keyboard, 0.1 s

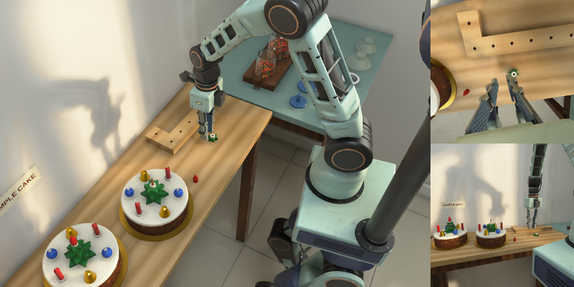R -20 943 875, -1 100 -1, 41 1 91, 24. Camera 1018, 1 75 66, 100 -1 0

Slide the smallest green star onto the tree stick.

> d5 f7 w8
